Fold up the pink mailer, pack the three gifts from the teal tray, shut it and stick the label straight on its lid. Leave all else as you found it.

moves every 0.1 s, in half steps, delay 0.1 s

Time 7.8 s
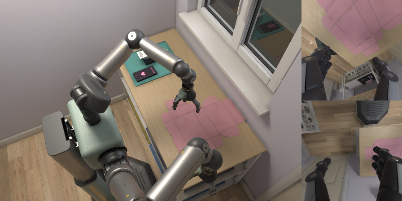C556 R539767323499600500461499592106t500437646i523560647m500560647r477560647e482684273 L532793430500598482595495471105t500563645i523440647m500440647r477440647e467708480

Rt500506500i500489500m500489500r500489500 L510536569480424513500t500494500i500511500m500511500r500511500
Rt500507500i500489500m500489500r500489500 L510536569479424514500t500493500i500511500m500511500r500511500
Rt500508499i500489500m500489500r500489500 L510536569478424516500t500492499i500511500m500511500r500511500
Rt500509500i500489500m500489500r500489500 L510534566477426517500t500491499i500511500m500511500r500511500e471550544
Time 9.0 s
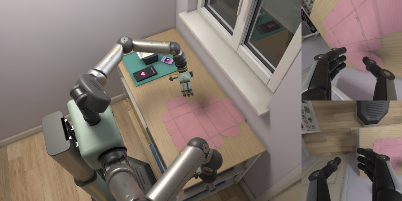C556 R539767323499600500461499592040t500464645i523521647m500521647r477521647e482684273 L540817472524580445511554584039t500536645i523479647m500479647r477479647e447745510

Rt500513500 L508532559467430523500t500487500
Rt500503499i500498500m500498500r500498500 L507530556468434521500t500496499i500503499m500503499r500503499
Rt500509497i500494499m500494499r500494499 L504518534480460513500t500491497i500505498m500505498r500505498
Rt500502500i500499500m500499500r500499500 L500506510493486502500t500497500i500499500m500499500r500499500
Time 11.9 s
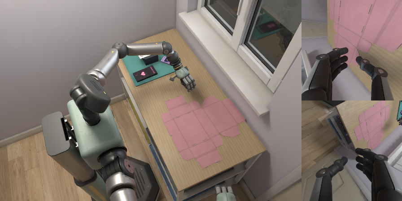C556 R561784310510583555499445583020t500480645i523518646m500518646r477518646e480723247 L543825486544571444457571556020t500520645i523482646m500482646r477482646e437758514

R540580546528508509500e549598508
R540582566524504508500
R539578583521502509500e564594532
R535574595518498509500e567578544
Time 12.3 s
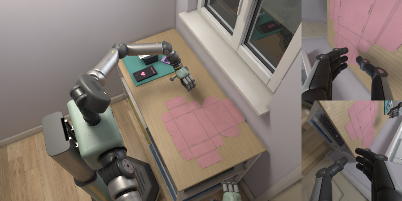C556 R571801321508571570507429570020t500480645i523518646m500518646r477518646e491745248 L543825486544571444457571556020t500520645i523482646m500482646r477482646e437758514

R531562607514494505500e570566554
R524560617509492505500e571560562
R521552617505492504500e571544568
R517542619503490502500e569534574
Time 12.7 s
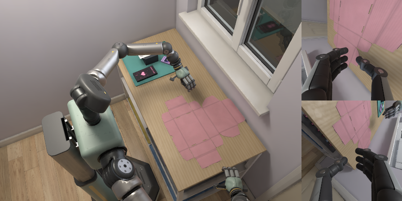C556 R578816345500563577508423563020t500480645i523518646m500518646r477518646e505760259 L543825486544571444457571556020t500520645i523482646m500482646r477482646e437758514

R513532614500488500500e565520576
R509526606497488498500e561508575
R509518596494488495500e551502575
R507512586494490495500e545496570
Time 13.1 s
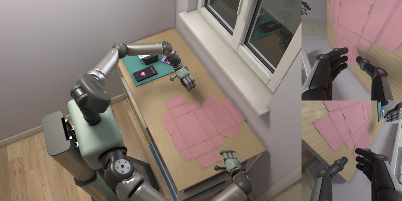C556 R581823370493564577502423564020t500480645i523518646m500518646r477518646e519765274 L543825486544571444457571556020t500520645i523482646m500482646r477482646e437758514

R504508574494490495500e541488565
R504506564492490494500e532486560
R504502551493492492500e526490551
R502500540495496494500e521490539
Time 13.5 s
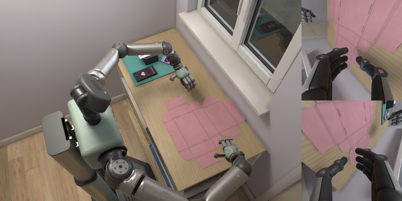C556 R583825385490568572494427568020t500480645i523518646m500518646r477518646e528763288 L543825486544571444457571556020t500520645i523482646m500482646r477482646e437758514

R501498528495496496500
R499498517497498498500
R499498507
R499500502498500499500
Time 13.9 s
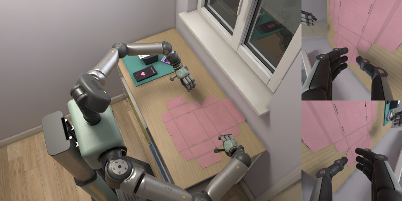C556 R583825391490571570491429570020t500480645i523518646m500518646r477518646e531761294 L543825486544570444457571556020t500520645i523482646m500482646r477482646e437758514

hold
hold
R497498498
R499512502 L501514498
R501544508 L506546495
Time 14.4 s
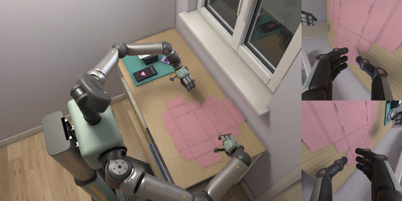C556 R583825391490571570490430570020t500480645i523518646m500518646r477518646e531761295 L543825486544570444457571556020t500520645i523482646m500482646r477482646e437758514

R502570517 L512572494
R504578521503500500500 L515582494
R505574519 L515580494
R503574515 L511578493502498501500
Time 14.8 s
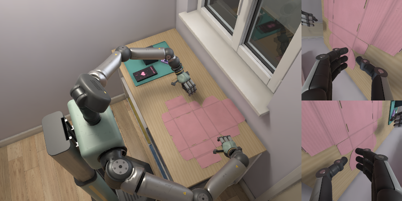C556 R585841395490570570491429570020t500480645i523518646m500518646r477518646e532769302 L546841485543570444457571556020t500520645i523482646m500482646r477482646e443767509

R502564514 L508568493
R497550510 L505552494500500500500
R494530508 L502532491
R494512508 L501510488
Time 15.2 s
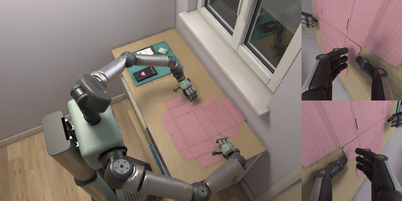C556 R585854398490570571490429569019t500482644i523518646m500518646r477518646e531774309 L547855484543571444456571556020t500520645i523482646m500482646r477482646e448772505

R491504511 L503500487
R491502515 L504500485
R492498514t500500501i500498500m500498500r500498500 L505496486t500498500i500502500m500502500r500502500
R491490511t500497501i500496500m500496500r500496500 L503488487t500501500i500504500m500504500r500504500
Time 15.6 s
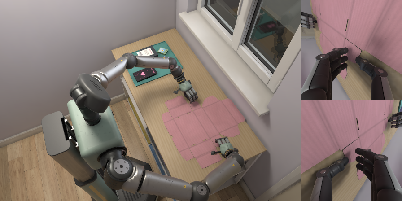C556 R585854399491570570490429570017t500483644i523518646m500518646r477518646e531774309 L548856482543571444456570556019t500519645i523482646m500482646r477482646e448772505

R491484511t500498501 L501482488i500504500m500504500r500504500
R491480508i500496500m500496500r500496500 L500478490i500504500m500504500r500504500
R492476504t500501500i500496500m500496500r500496500 L498476493t500498499i500504500m500504500r500504500
R493476502t500501499i500496500m500496500r500496500 L498476493t500498499i500504500m500504500r500504500
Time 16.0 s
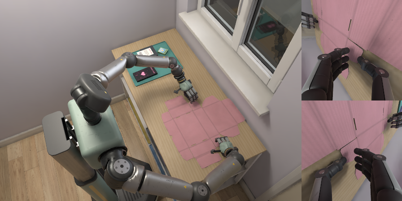C556 R584852400491571570490429570020t500477645i523514646m500514646r477514646e531774308 L548853482543571445456570556020t500524646i523486646m500486646r477486646e447771506

R494480501i500496500m500496500r500496500 L496482495i500504500m500504500r500504500
Ri500496500m500496500r500496500 L498490496i500505500m500505500r500505500
R497494500i500496500m500496500r500496500 Lt500499500
Ri500496500m500496500r500496500 Li500505500m500505500r500505500
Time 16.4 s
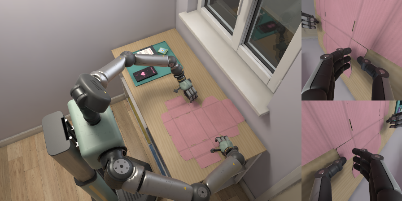C556 R583849400490570570490429570014t500478645i523509646m500509646r477509646e532772307 L548850481543571444456570556013t500522645i523491646m500491646r477491646e447770506

Rt500499500i500496500m500496500r500496500 Lt500498500i500501500m500501500r500501500
Rt500502500i500499500m500499500r500499500 Lt500493498i500502499m500502499r500502499
Rt500504500 Lt500488496i500504498m500504498r500504498
Rt500508498i500498499m500498499r500498499 Lt500499500i500501500m500501500r500501500
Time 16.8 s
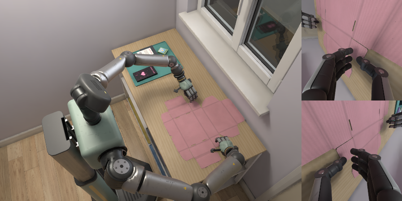C556 R583849400490570571490429569010t500479645i523506646m500506646r477506646e531772307 L548850481543571444456571556005t500517644i523495646m500495646r477495646e447770506

Rt500500501i500499500m500499500r500499500 Lt500499501i500501501m500501501r500501501
Rt500502500i500498500m500498500r500498500 Lt500500502
Rt500503501 Lt500498501
Lt500496501
Rt500504500 Lt500496500
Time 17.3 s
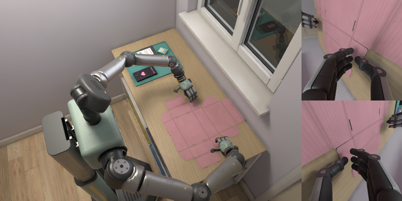C556 R583849400490570571490429569005t500482645i523505646m500505646r477505646e531772307 L548850481543571444456571556003t500516645i523496647m500496647r477496647e447770506

R498496496t500502500i500509500m500509500r500509500 L496496502t500498500i500492500m500492500r500492500
R500494490t500497500i500512500m500512500r500512500 L494494508t500503500i500489500m500489500r500489500
R502492484t500495500i500513500m500513500r500513500 L491490515t500507500i500487500m500487500r500487500
R503490482 L489490517
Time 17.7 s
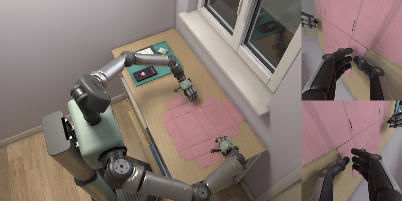C556 R584848399490570571490429570010t500484645i523512646m500512646r477512646e531772305 L548849482543571444456571556008t500514645i523489647m500489647r477489647e446770507

R503490482 L489490517
R505490481 L489492517t500502500
R502498484 L491498511
R497516500 L498516496
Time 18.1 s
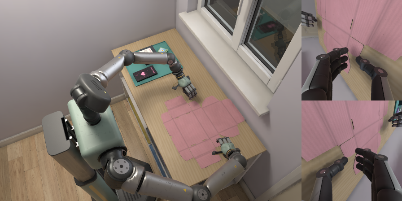C556 R585847395490570571490429569020t500481645i523518646m500518646r477518646e531771304 L546848486543571444456571556020t500520645i523482647m500482647r477482647e445769508

R491532515 L503532482e518512486
R491538515 L504538485
R493534509 L503532490
R494516508 L501518488
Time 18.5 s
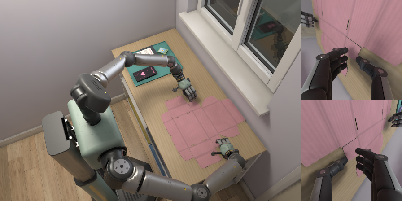C556 R584853397490570571490429569020t500481645i523518646m500518646r477518646e531774307 L547854484543571444456571556020t500520645i523482647m500482647r477482647e447771506

R491506508e505498514 L503502487
R489504514t500496501 L503500482
R491500515t500499501i500498500m500498500r500498500 L505498484t500499501i500503500m500503500r500503500
R492492514t500497501i500496500m500496500r500496500 L503490487t500501501i500505500m500505500r500505500
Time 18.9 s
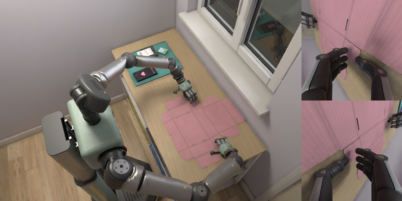C556 R584855399491570570490429570017t500483643i523518646m500518646r477518646e531774308 L547856482543571444456570556019t500519644i523482647m500482647r477482647e448772505

R491486511t500497501 L501482488i500505500m500505500r500505500
R491480508i500496500m500496500r500496500 L500478490i500505500m500505500r500505500
R492478504t500499500i500496500m500496500r500496500 L499476492i500505500m500505500r500505500
R493476502i500496500m500496500r500496500 L496476492t500497499i500505500m500505500r500505500
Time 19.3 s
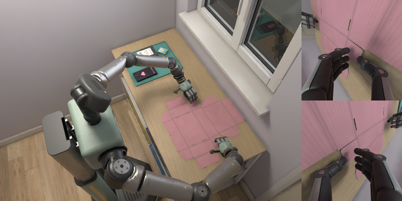C556 R583853400491571570490429570020t500477645i523514646m500514646r477514646e531773307 L548854482543572445456570556019t500523646i523487647m500487647r477487647e447771506

R493480502i500496500m500496500r500496500 L496480495i500505500m500505500r500505500
R496486502t500501499i500496500m500496500r500496500 L498486496i500506500m500506500r500506500
R497494500t500501500i500496500m500496500r500496500 Lt500496499i500501500m500501500r500501500
Ri500496500m500496500r500496500 Lt500492498i500503499m500503499r500503499
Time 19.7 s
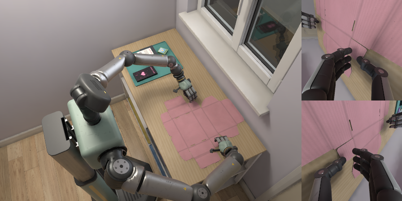C556 R583849400490570570490429570015t500477645i523510646m500510646r477510646e531772306 L547850481543571444456570556010t500521645i523493647m500493647r477493647e446770507

Ri500496500m500496500r500496500 Lt500499500i500501500m500501500r500501500
Rt500502500i500499500m500499500r500499500 Lt500497500i500503500m500503500r500503500
Rt500504499i500499500m500499500r500499500 Lt500496500i500502500m500502500r500502500
Rt500507498i500498499m500498499r500498499
Rt500501500i500499500m500499500r500499500 Lt500495500
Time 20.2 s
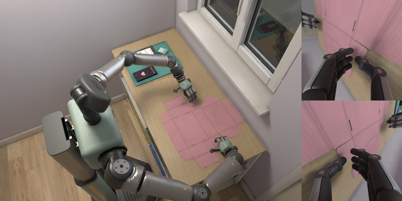C556 R583849400490570571490429569011t500478645i523506646m500506646r477506646e531772306 L547850481543571444456571556003t500517645i523495647m500495647r477495647e446770507

Rt500502500i500498500m500498500r500498500 Lt500496500
Rt500503501 Lt500496500
Lt500495500
Rt500504500 Lt500495500
Rt500505500 Lt500495500
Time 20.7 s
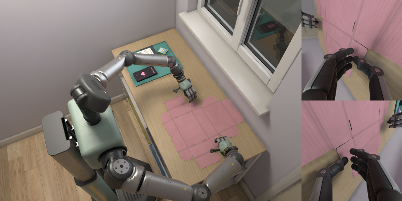C556 R583849400490570571490429569004t500483645i523504646m500504646r477504646e531772306 L547850481543571444456571556000t500511645i523496647m500495647r477496647e446770507

R498496496t500502500i500509500m500509500r500509500 L498498503t500501500i500495500m500496500r500495500
R500494490t500497500i500512500m500512500r500512500 L493494509t500505500i500491500m500493500r500491500
R503492482t500494500i500513500m500513500r500513500 L489490514t500509499i500488500m500492499r500488500
R505490481t500495500 L489490517t500509499i500489500m500490499r500489500
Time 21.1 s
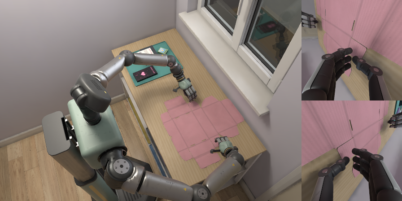C556 R583848398490570571490429569013t500483645i523514646m500514646r477514646e531771304 L546849483543571444456571556006t500513645i523489646m500489647r477489646e445769508

R505490481 L489492517t500507500i500493500m500493500r500493500
R505490481 L489492517
R503498487 L491498511
R495518504 L499516494m500499500
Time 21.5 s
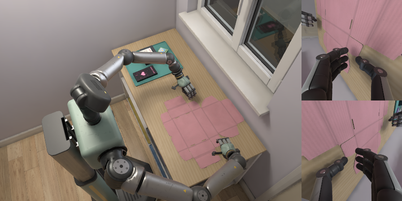C556 R584847395490570571490429569020t500481645i523518646m500518646r477518646e531770303 L545848486543571444456571556018t500519645i523482646m500483647r477482646e444768509

R491534515 L505534484
R492540514 L505542484
R494532508 L503532490
R493516509 L501514488
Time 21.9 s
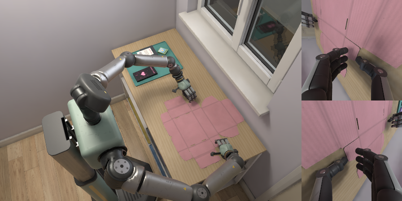C556 R583854397490570571490429569019t500482644i523518646m500518646r477518646e531773306 L546855484543571444456571556019t500519645i523482647m500482647r477482647e446771506

R491508511 L501504486
R489506514t500495502 L503502482
R490500513t500496502i500498500m500498500r500498500 L504498485t500501500i500503500m500503500r500503500
R490492513i500496500m500496500r500496500 L504488485i500505500m500505500r500505500
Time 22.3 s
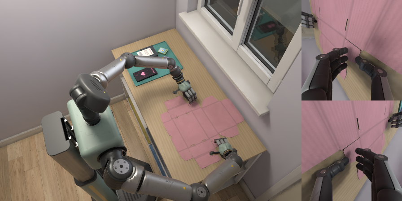C556 R583854399491571570490429570017t500483643i523518646m500518646r477518646e531774307 L547856482543571445456570556018t500518644i523482647m500482647r477482647e447773506

R491484511i500496500m500496500r500496500 L503480487t500501500
R491480508i500496500m500496500r500496500 L500478490i500505500m500505500r500505500
R491478505i500496500m500496500r500496500 L496476492t500499500i500505500m500505500r500505500
R492478501t500503499i500496500m500496500r500496500 L495476494i500505500m500505500r500505500
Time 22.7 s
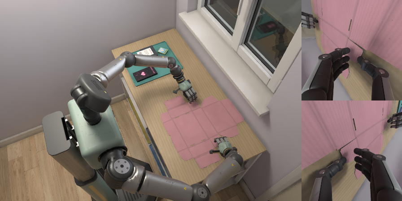C556 R582852400491571570490429570019t500477646i523514646m500514646r477514646e531774306 L547853481543572445456570556018t500523645i523487647m500488647r477487647e446771506

R493480502i500496500m500496500r500496500 L498480493i500505500m500505500r500505500
R496488502i500495500m500495500r500495500 Lt500498499i500505500m500505500r500505500
Rt500502499 L500494497i500502500m500502500r500502500
Ri500495500m500495500r500495500 Lt500493498i500501499m500502499r500501499
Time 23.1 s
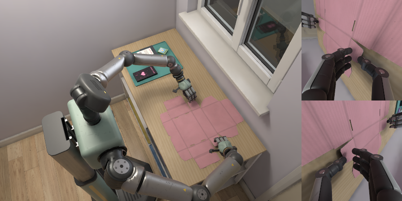C556 R582849400490571570490429570014t500478646i523509646m500509646r477509646e531772305 L547850481543571444456570556013t500524646i523493647m500493647r477493647e445770507

Rt500503499i500500499m500500499r500500499 Lt500489497i500502498m500503498r500502498
R497496500t500507498i500499499m500499499r500499499 Lt500489497i500503499r500503499
Rt500508498 Lt500490497i500503499r500503499
Lt500492497m500502499
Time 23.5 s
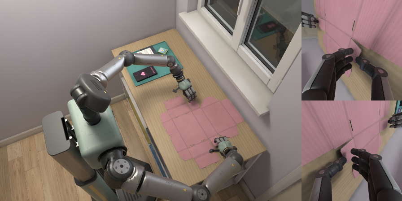C556 R582849400490570570490429570011t500478645i523507646m500507646r477507646e531772305 L546850481543571444456570556005t500518644i523495645m500496645r477495645e445770507

Lt500492497i500503499m500503499r500503499
Rt500506498i500499500m500499500r500499500 Lt500493498
Rt500507498i500498500m500498500r500498500 Lt500493498i500503499m500503499r500503499
Lt500493498m500503499
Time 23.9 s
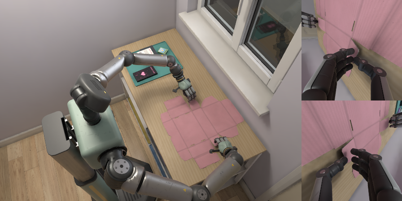C556 R582849399490571570490429570008t500481644i523506646m500506646r477506646e531772305 L546850481543571444456570556000t500513642i523498645m500497645r477498645e445770508

Rt500508497i500498499m500498499r500498499 Lt500493498i500503499m500504499r500503499
Rt500509497i500497499m500497499r500497499 Lt500492498i500503499m500505499r500503499
Rt500509497
Ri500497499m500497499r500497499 Lm500506498
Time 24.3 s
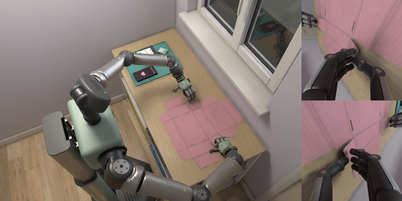C556 R582849399491571570490429570002t500485643i523504645m500504645r477504645e531772305 L546850481543571444456570556000t500510642i523501644m500497646r477501644e445770508

Rt500508497 Lt500492497i500502500m500507497r500502500
Rt500508497i500498499m500497499r500498499
Rt500508497i500498499r500498499 Lt500493497
Rt500508497i500497499m500496498r500497499 Lm500506498
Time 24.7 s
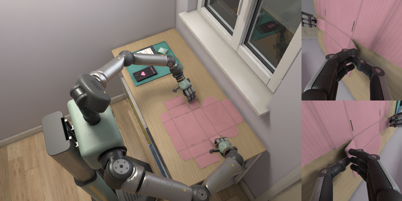C556 R582849399491571570490429570000t500488642i523501644m500503645r477501644e531772305 L546850481543571444456570556000t500510642i523503644m500497646r477503644e445770508

hold
hold
Rt500507498 Lm500506497
hold
Rt500507498 Lt500494497
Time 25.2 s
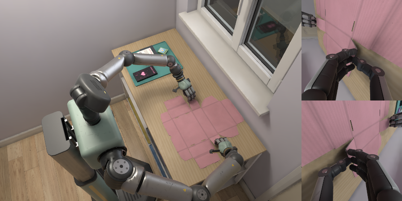C556 R582849399491571570490429570000t500490641i523499643m500503645r477499643e531772305 L546850481543571444456570556000t500509642i523503644m500496646r477503644e445770508

hold
R493492512i500499500r500499500 L501494488m500505498
R486478522t500506497m500495498 L506478479t500495497
R480468533t500505498i500501501m500497499r500501501 L510468467t500496498i500499500m500503498r500499500
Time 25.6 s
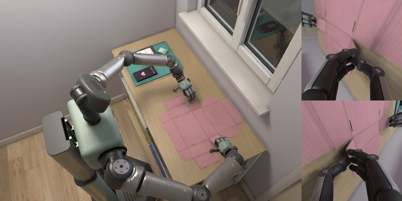C556 R582847400491571570491429570000t500490642i523498643m500504645r477498643e531772304 L547849481543571445456570556000t500509641i523503643m500496646r477503643e445770508

R478470538t500499500i500508502m500503500r500508502 L512470461500502500500t500503500i500492502m500496500r500492502
R477478543t500491503i500516503m500512501r500516503 L513478457t500511503i500484503m500488501r500484503
R476486547t500487504i500516502m500512501r500516502 L515484454t500514504i500481503m500485502r500481503
R476496550t500485506i500514502m500511502r500514502 L518492451t500515505i500485502m500488501r500485502e520498487
